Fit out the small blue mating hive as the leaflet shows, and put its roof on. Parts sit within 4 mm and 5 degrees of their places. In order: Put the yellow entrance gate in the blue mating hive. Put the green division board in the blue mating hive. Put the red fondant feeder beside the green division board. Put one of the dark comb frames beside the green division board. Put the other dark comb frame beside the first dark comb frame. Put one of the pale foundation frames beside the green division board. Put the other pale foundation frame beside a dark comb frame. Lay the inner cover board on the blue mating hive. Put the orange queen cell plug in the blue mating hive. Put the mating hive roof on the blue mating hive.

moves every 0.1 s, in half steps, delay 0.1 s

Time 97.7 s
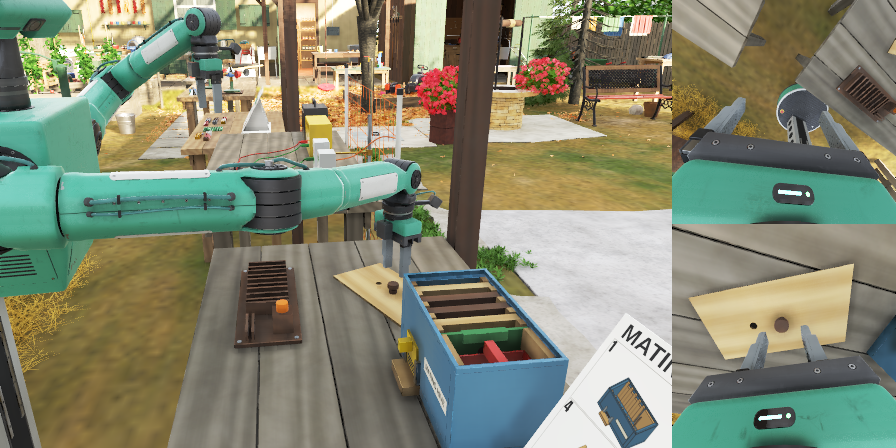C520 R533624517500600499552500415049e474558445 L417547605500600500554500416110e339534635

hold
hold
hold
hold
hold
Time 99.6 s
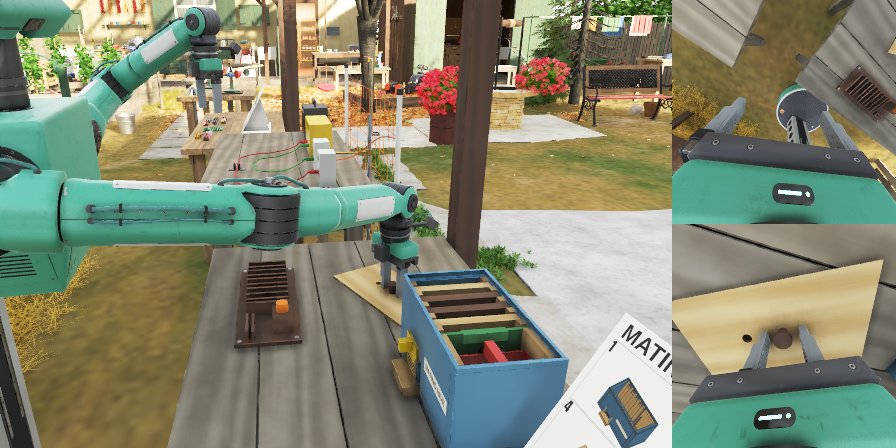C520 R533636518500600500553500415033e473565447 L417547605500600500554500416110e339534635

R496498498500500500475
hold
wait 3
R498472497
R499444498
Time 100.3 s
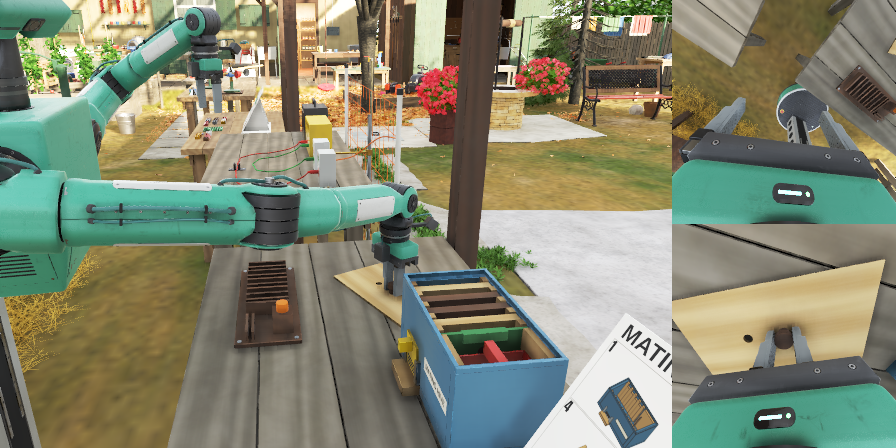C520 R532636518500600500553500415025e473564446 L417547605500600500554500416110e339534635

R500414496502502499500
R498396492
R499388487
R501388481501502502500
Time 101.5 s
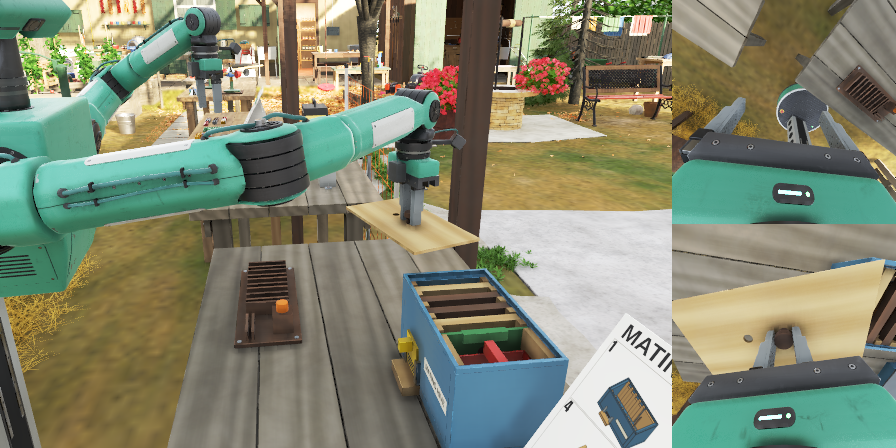C520 R538585492501600500542500409025e478538419 L417547605500600500554500416110e339534635

R518500391498516501500
R518502391498516501500e491498432
R518502391500514500500
R517500389500514500500
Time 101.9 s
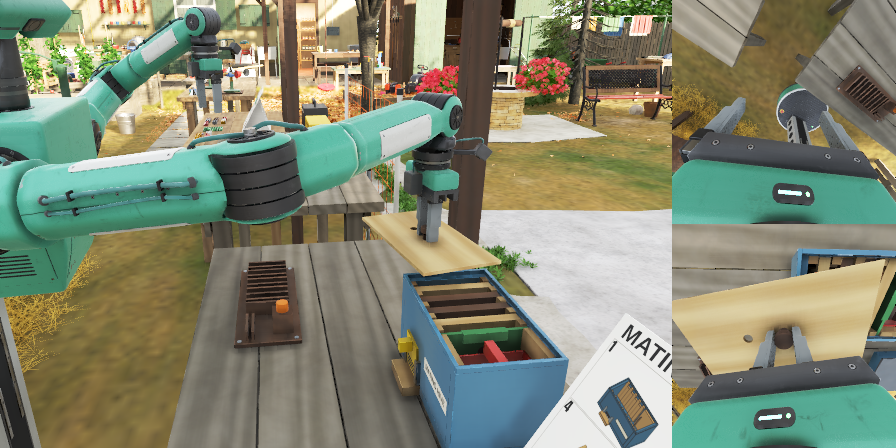C520 R543584465500600500530500404025e476537397 L417547605500600500554500416110e339534635

R517502389500514500500
R518502391500514500500
R517504392500514500500
R516508399500514500500
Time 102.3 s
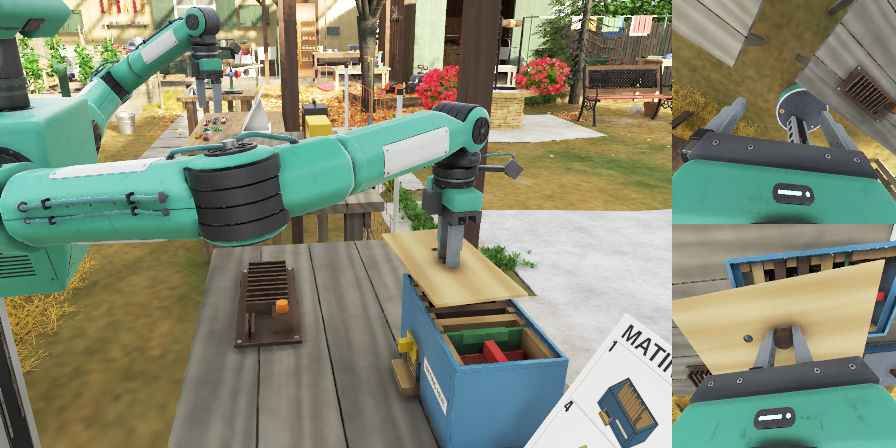C520 R547585444500600500521500402025e474538386 L417547605500600500554500416110e339534635

R511520430500510500500
R505530460
R501522486
hold
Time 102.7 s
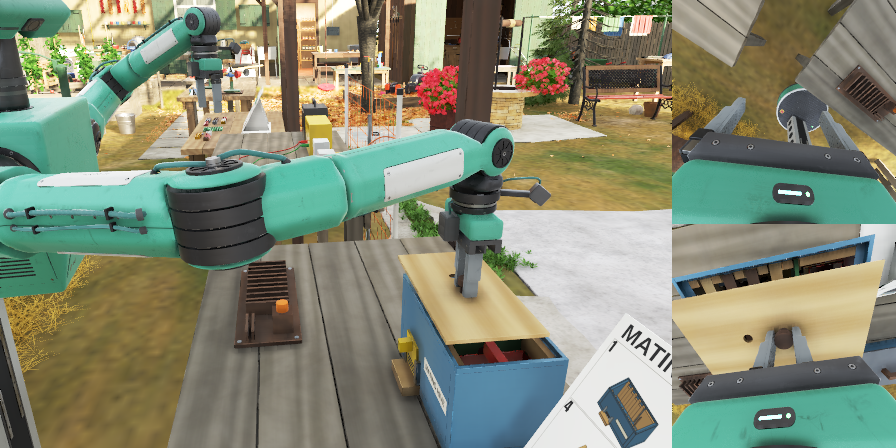C520 R550590428500600500513500401025e471541378 L417547605500600500554500416110e339534635

hold
hold
hold
hold
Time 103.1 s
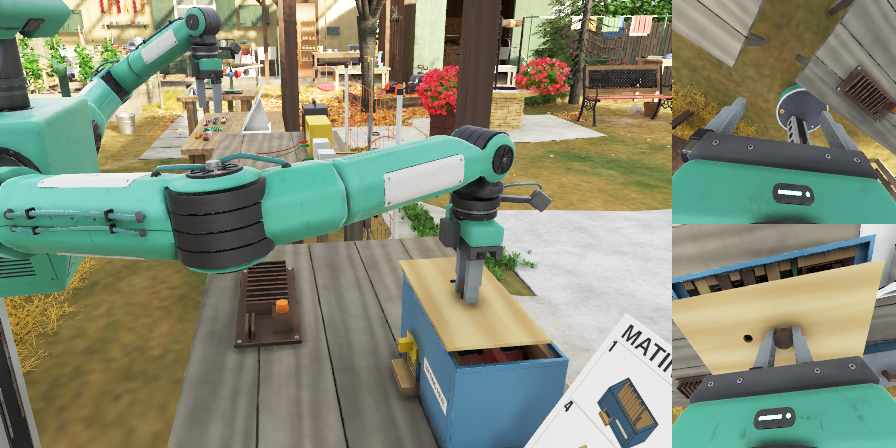C520 R550591428500600500514500401025e471541378 L417547605500600500554500416110e339534635

R497498499
R497498502
hold
hold
hold
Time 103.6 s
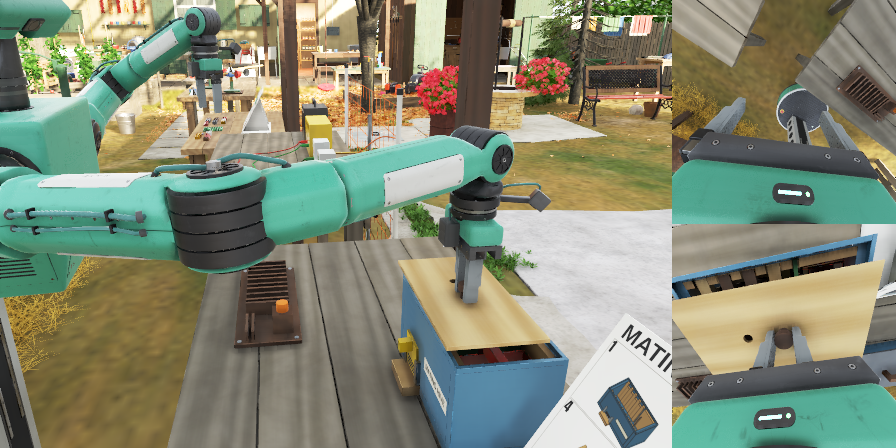C520 R550591428500600500514500401025e471541378 L417547605500600500554500416110e339534635

R501500497
R504502500
R507502501
R507502501
R507502501
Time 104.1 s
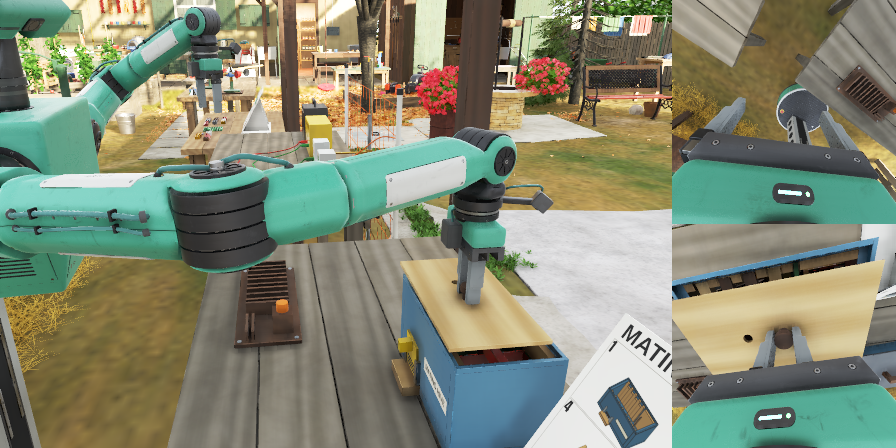C520 R552592429500600500514500401025e472542379 L417547605500600500554500416110e339534635

R507504501
R506504499
R503506498
R502508499
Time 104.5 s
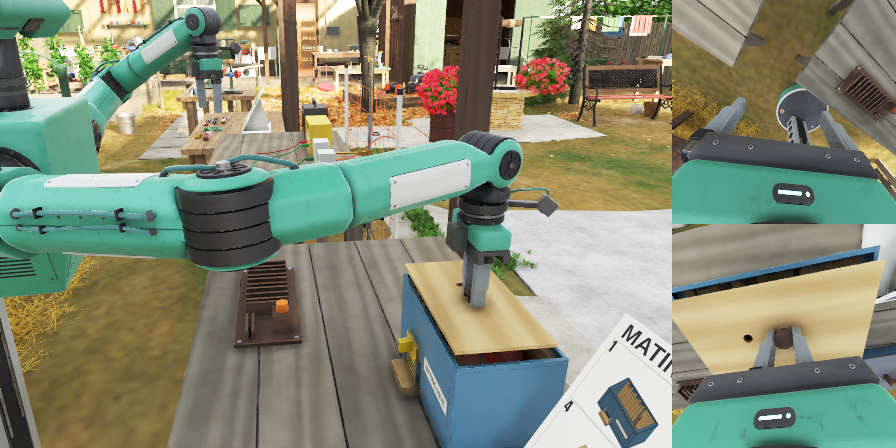C520 R554593429500600500514500401025e473542381 L417547605500600500554500416110e339534635

R502508499
R502506499
R502508499
R502508499
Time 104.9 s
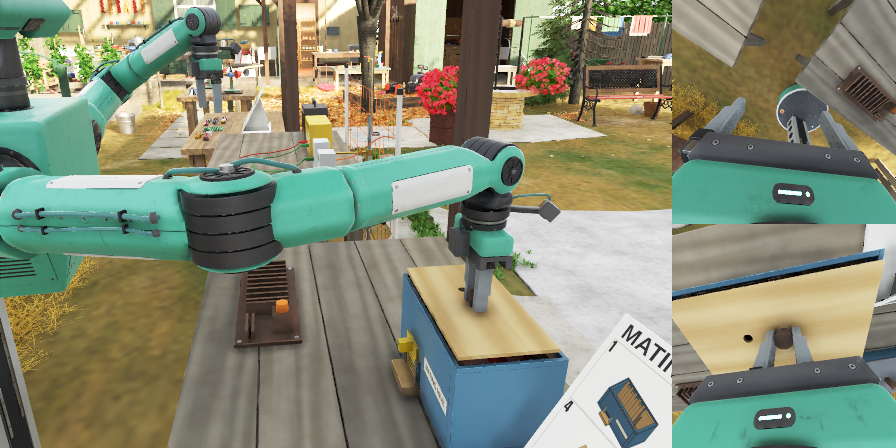C520 R555595429500600500514500401025e473544382 L417547605500600500554500416110e339534635

R502508499
R499508498
R499508498
R499508498
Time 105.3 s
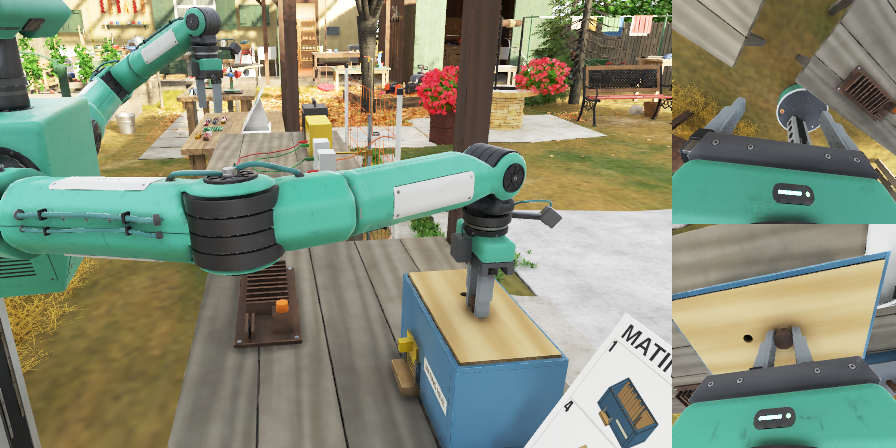C520 R555598429500600500514500401025e473545383 L417547605500600500554500416110e339534635

R497508499
R497508499
R497512499
R497498499
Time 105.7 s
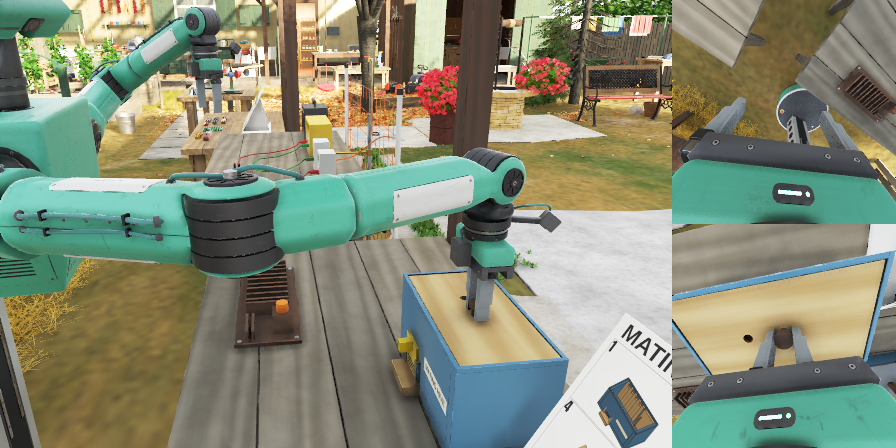C520 R555599429500600500514500401025e473545383 L417547605500600500554500416110e339534635

hold
hold
hold
hold
hold
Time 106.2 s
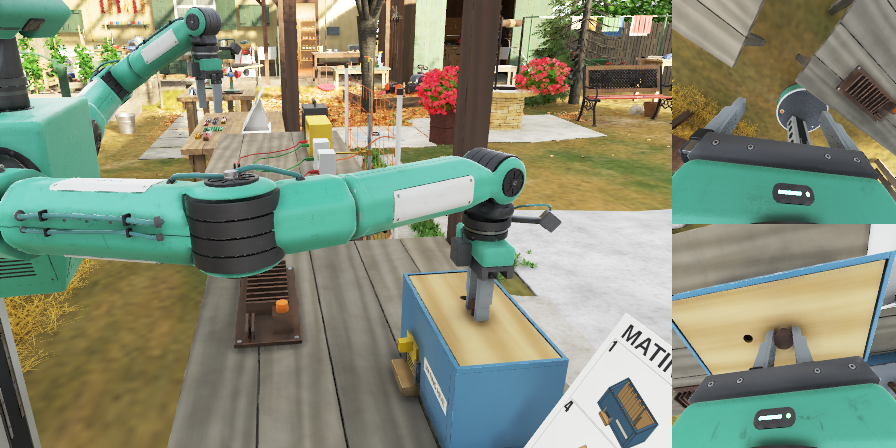C520 R555599429500600500514500401025e474545383 L417547605500600500554500416110e339534635

R498498497500502500513
hold
hold
R497498499
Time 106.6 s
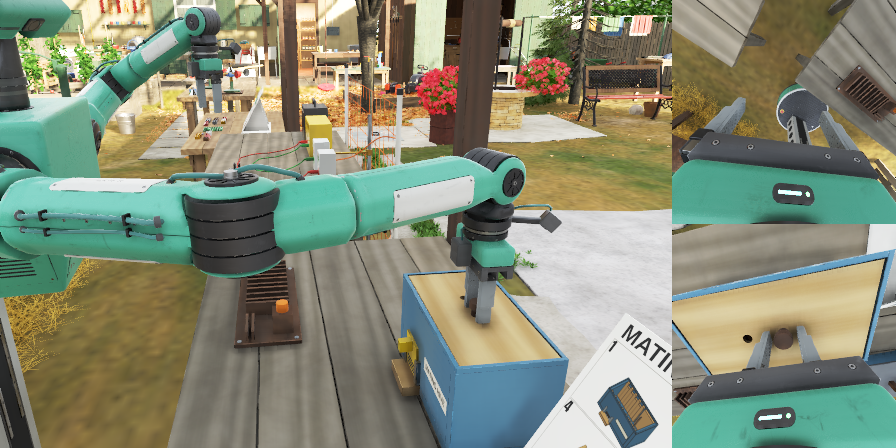C520 R555599429500600500513500401038e473545383 L417547605500600500554500416110e339534635

R497490499
R497468499
R494448501500496500500
R483436507500492500500
R469440518500484500500
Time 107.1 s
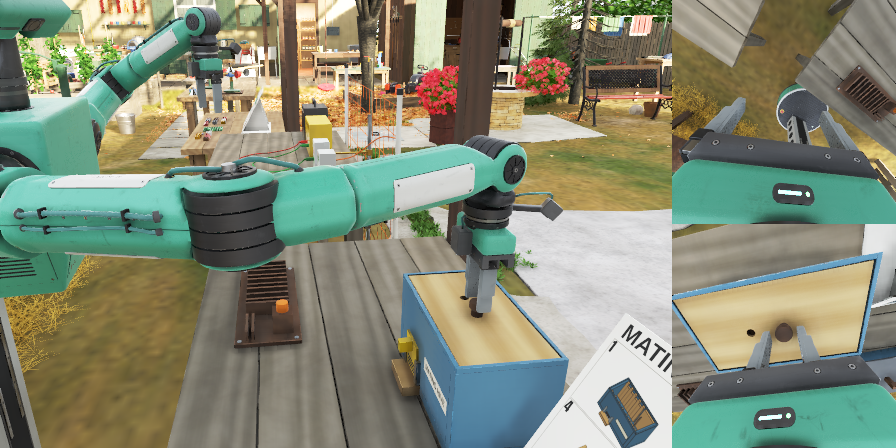C520 R555591430500600500515500401038e473541383 L417547605500600500554500416110e339534635

R451466528500474500500
R439488535500468500500
R435498535500466500500
R434498538501464502500
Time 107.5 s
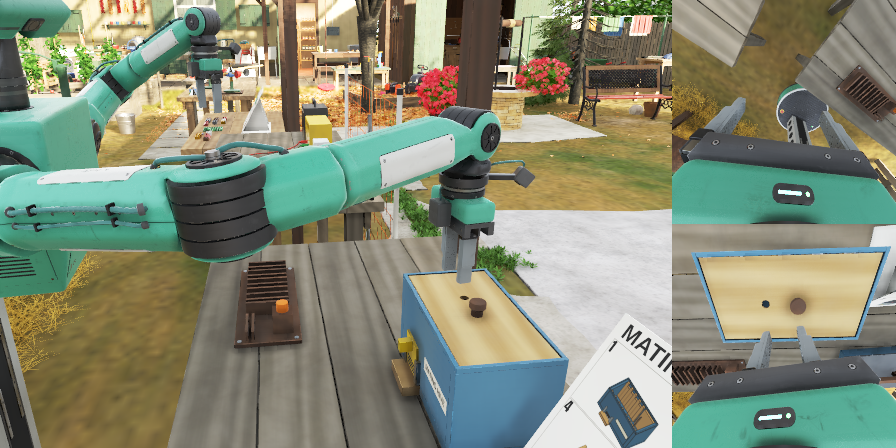C520 R546585435501600500531500405038e471539378 L417547605500600500554500416110e339534635

R434500538501464502500
R434502538500464500500
R436504537500464500500
R436506537501464502500
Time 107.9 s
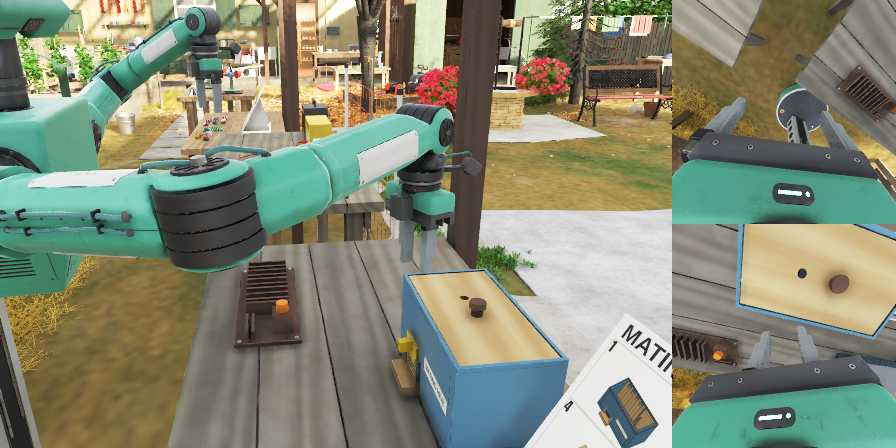C520 R531585444501600500556499417038e469539373 L417547605500600500554500416110e339534635

R436510537501466502500
R436514537501466502503
R436516537501466502500
R435520539500464500500e503502505
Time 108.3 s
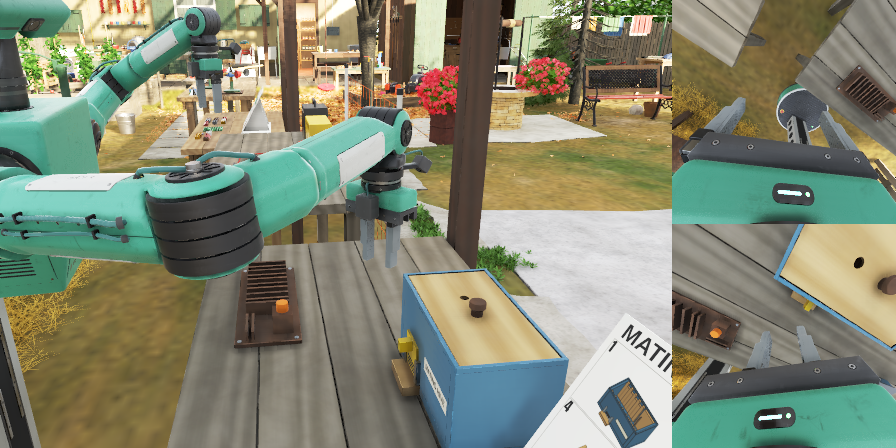C520 R515588453500600500578499438041e469541372 L417547605500600500554500416110e339534635

R435524539500464500500
R436526537501466502504
R436528537501466502500
R436530537500464500500
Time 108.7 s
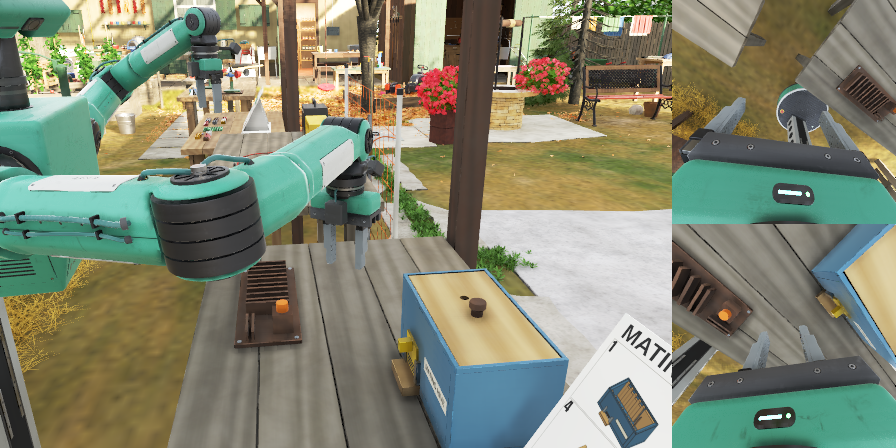C520 R501594462500600500592499461045e470542374 L417547605500600500554500416110e339534635

R434530538500464500500
R434530538501466502500
R436530537501466502500
R436530537500466500500
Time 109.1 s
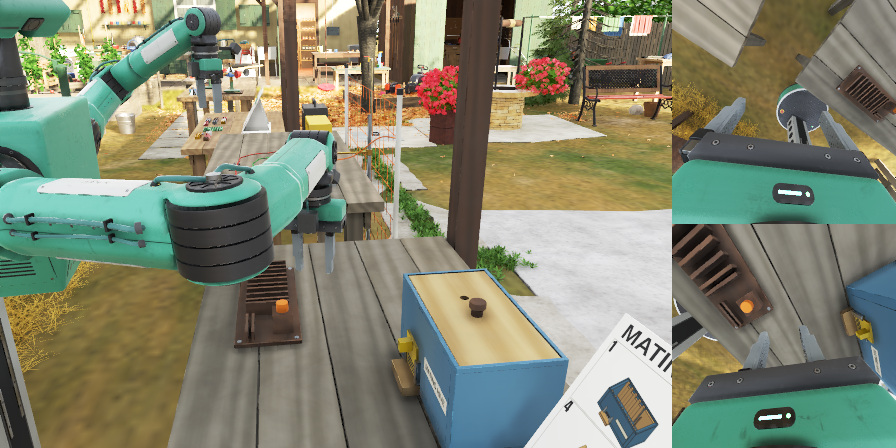C520 R487601470500600500599500487045e472546379 L417547605500600500554500416110e339534635

R437532536500466500500
R446536531501470502500
R464540518503482501500e506514519
R483536507502492499500e504516511
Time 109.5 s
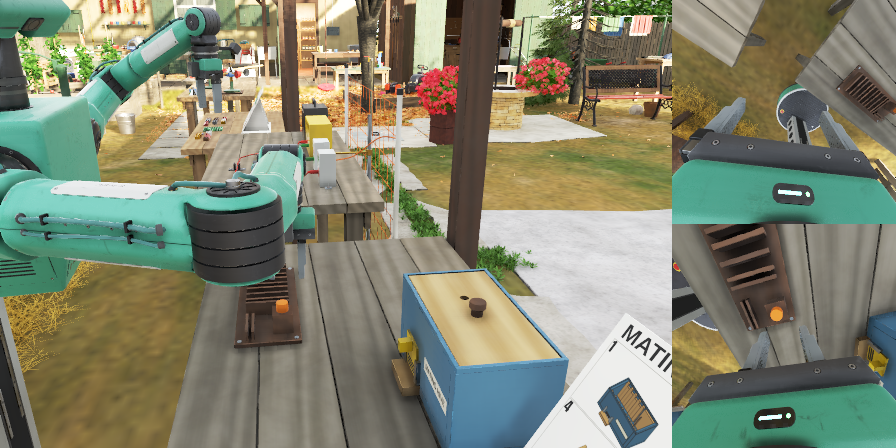C520 R475609478500600500599500510045e474549385 L417547605500600500554500416110e339534635

R493518499e501512506
hold
hold
hold
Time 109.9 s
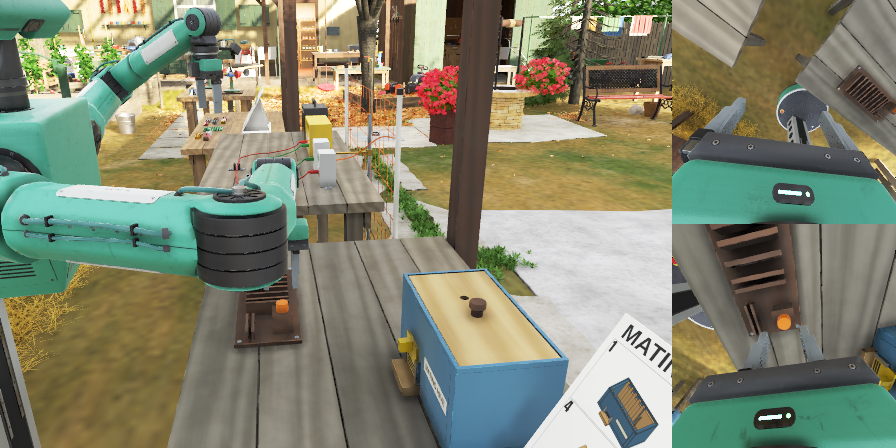C520 R473613478500600500599500512045e474551385 L417547605500600500554500416110e339535635

hold
hold
R501500497
hold
hold
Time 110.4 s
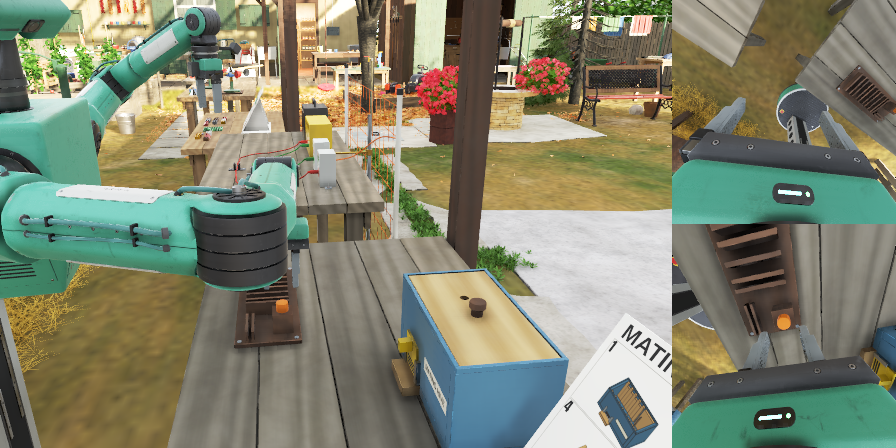C520 R474613478501600500599499512045e474551385 L417547605500600500554500416110e339534635

R499516498500498500500
R497534499
R497540499
R499538498
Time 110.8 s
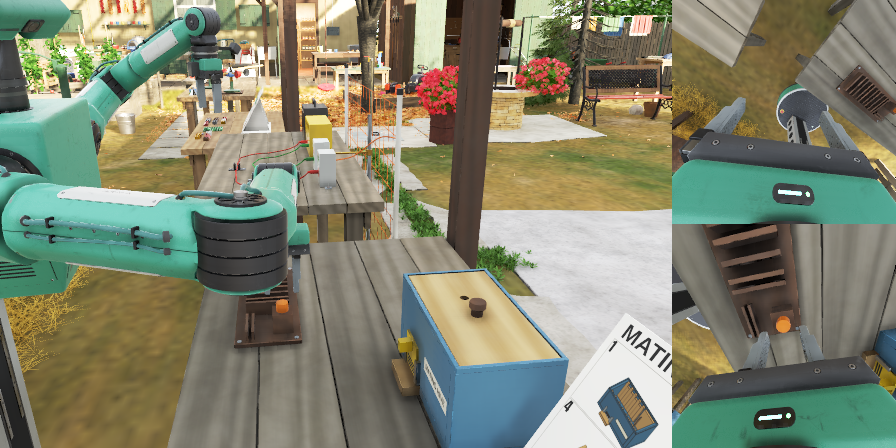C520 R474617478500600500599500513045e474553385 L417547605500600500554500416110e339534635

R499534498
R496530498500498500500
R496518498
hold
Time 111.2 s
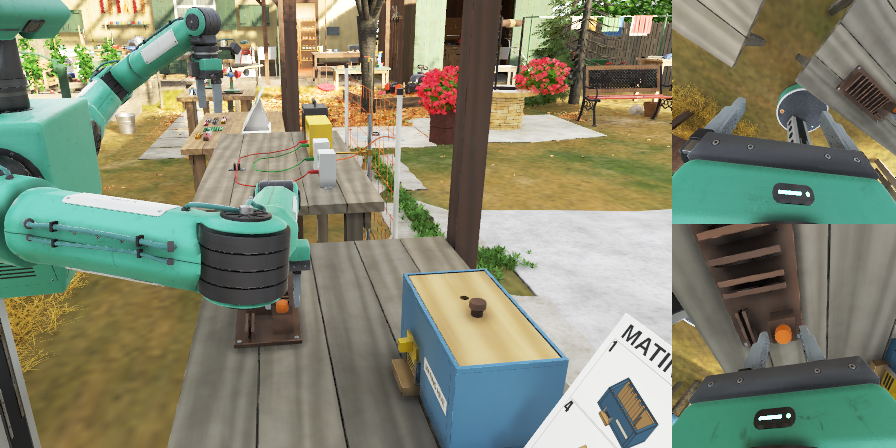C520 R474625478500600500599500514045e475557386 L417547605500600500554500416110e339534635

hold
R499498498500500500474
hold
hold
hold
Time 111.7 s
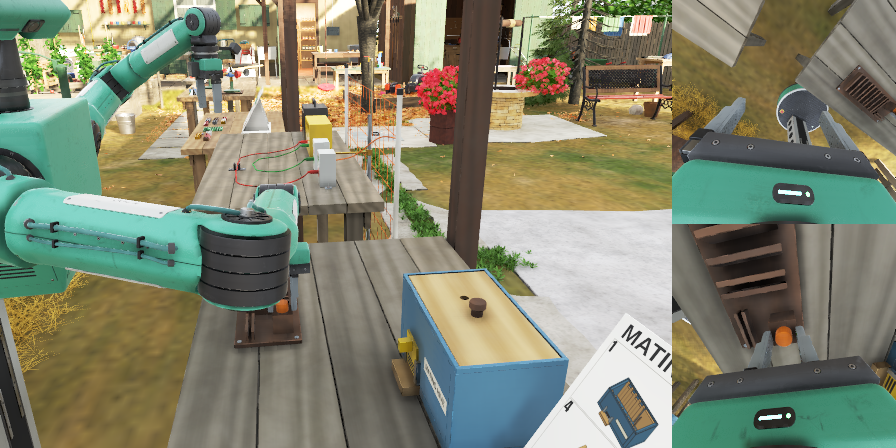C520 R474625478500600500599500514024e475557386 L417547605500600500554500416110e339534635

hold
hold
R499474498500502500500
R499446498503502501500
R501420497
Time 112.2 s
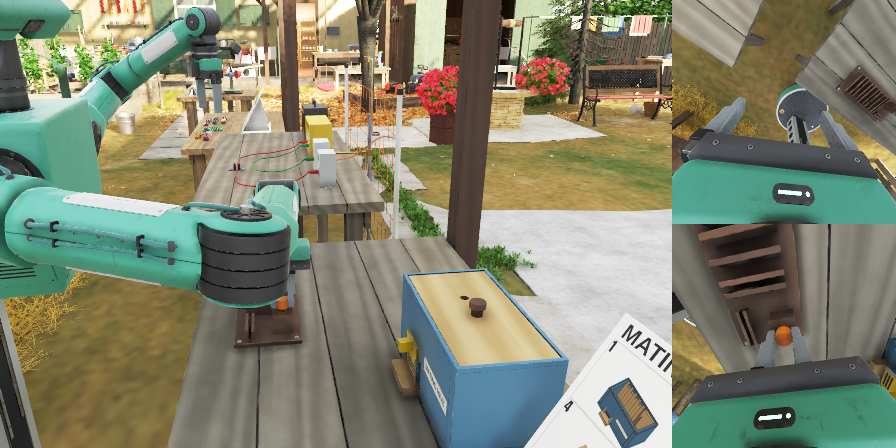C520 R474622478500600500599500513023e475556386 L417547605500600500554500416110e339534635

R508404493500500500500e498448497
R530404483e495446491
R553414472
R572432464
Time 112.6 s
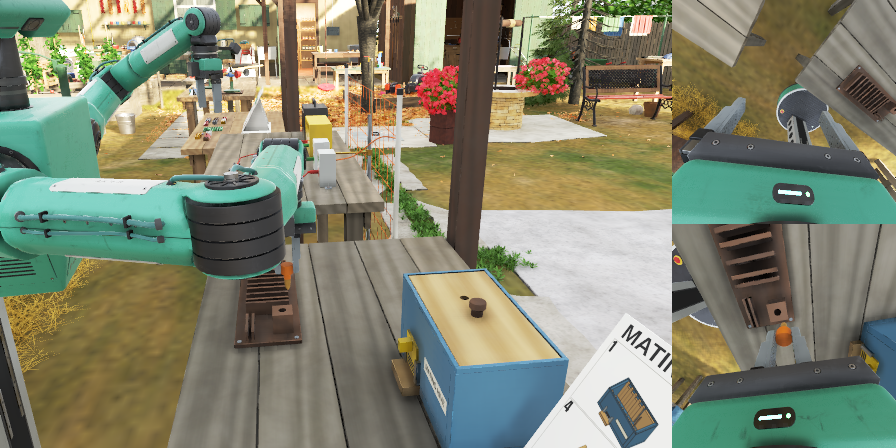C520 R478602476500600500599500513023e474546383 L417547605500600500554500416110e339534635

R583446460
R586452458
R586450458
R585450456
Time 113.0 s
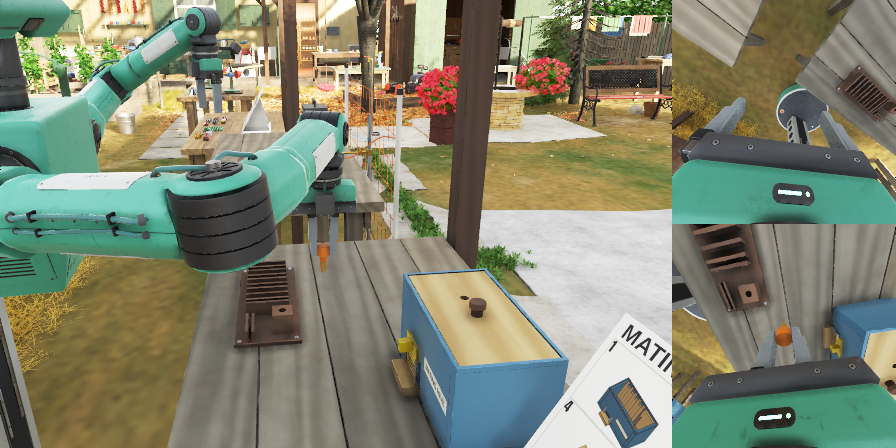C520 R500588467500600500599500513023e471541378 L417547605500600500554500416110e339534635

R587454455
R590456456
R592462455
R592470455
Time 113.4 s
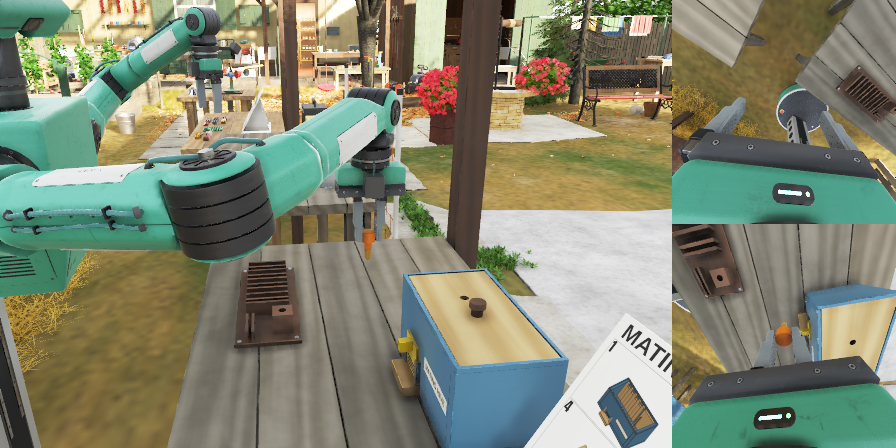C520 R517580459499600500599501513023e471538378 L417547605500600500554500416110e339534635

R593478454
R595490453
R595506453
R590522456
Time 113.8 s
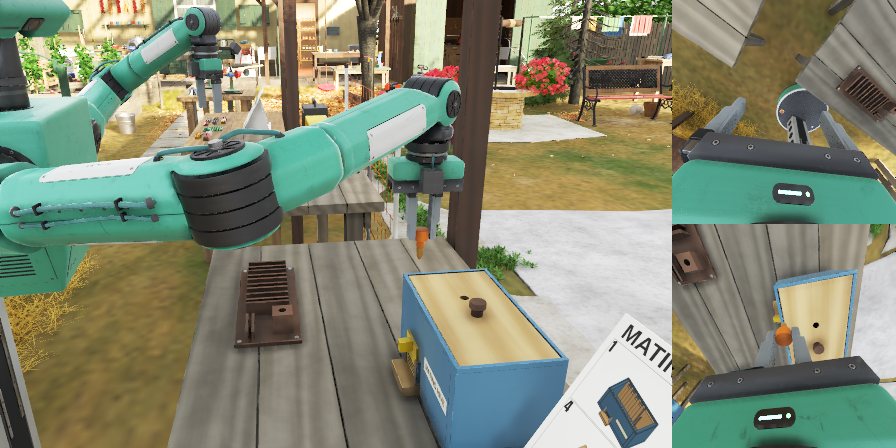C520 R538576449499600501599501513023e473537383 L417547605500600500554500416110e339534635

R581536461
R551544473
R523546487
R504528495
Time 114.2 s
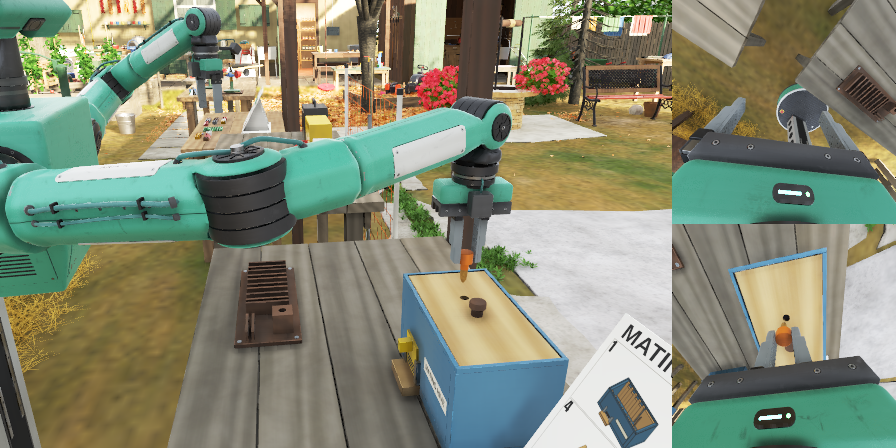C520 R553584443500600500599500513023e475540391 L417547605500600500554500416110e339534635

R499510498
hold
hold
R497498499
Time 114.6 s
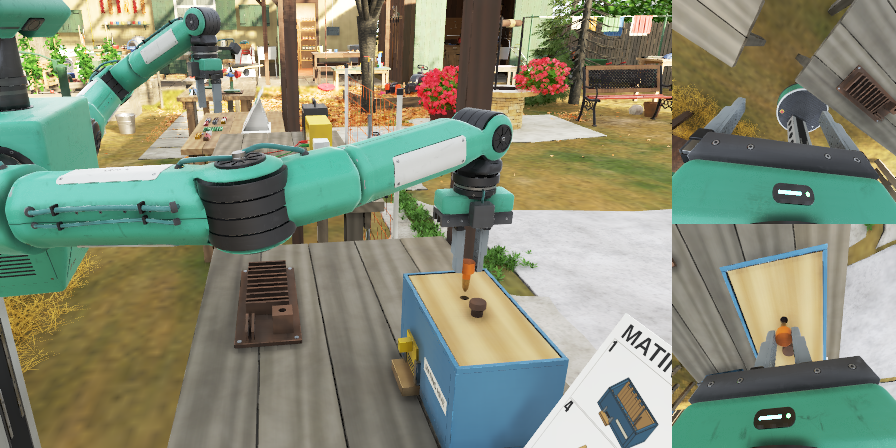C520 R554587443500600500599500513023e476542391 L417547605500600500554500416110e339534635

hold
R497504499
R498516501
R498524501
R500524500
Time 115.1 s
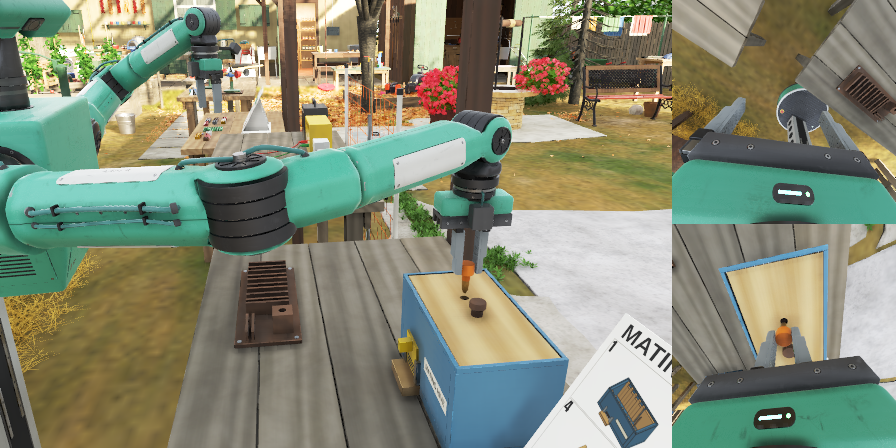C520 R554589443500600500599500513023e476543391 L417547605500600500554500416110e339534635

R499522498
R496522498
R496520498500500500500
R498514497
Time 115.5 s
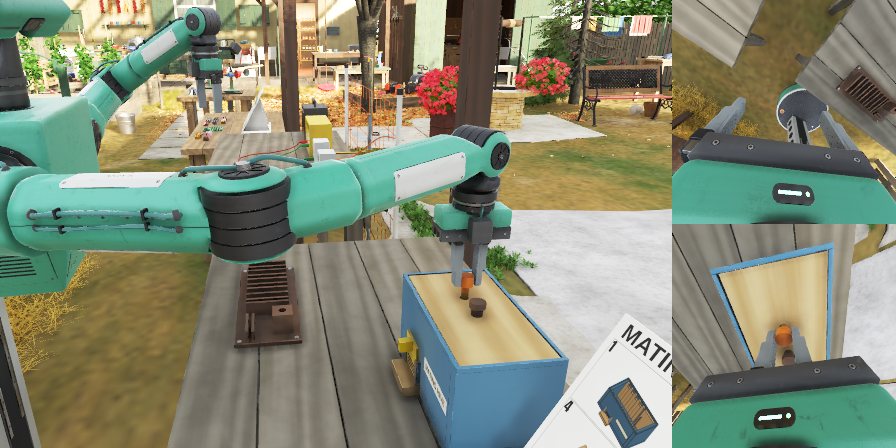C520 R554594443500600500599500513023e476545391 L417547605500600500554500416110e339534635

R499508498
hold
hold
R496498498
